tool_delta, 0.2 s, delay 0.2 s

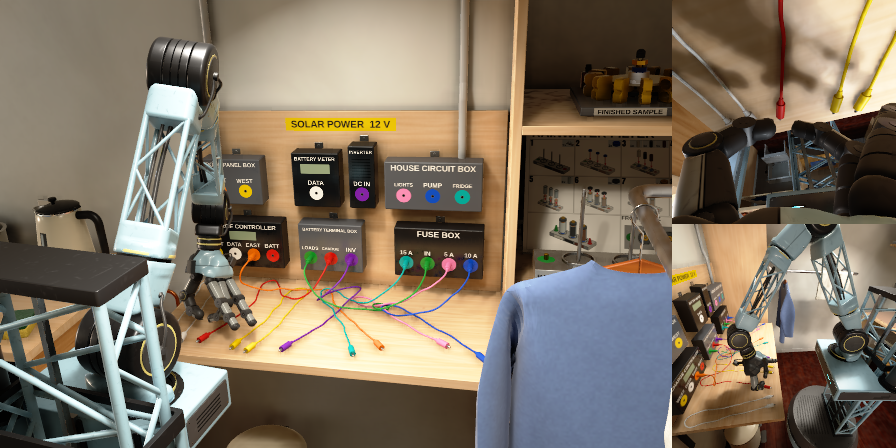R -362 784 1453, -10 95 -29, 84 -8 -54, 18, tips 0 -22 158, 30 123 159, 0 20 160, -30 122 159. Base. Camera 836, -2 35 94, 100 5 0

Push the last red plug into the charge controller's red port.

R522497529499516495499t500500500i500502498m500501500r500503497
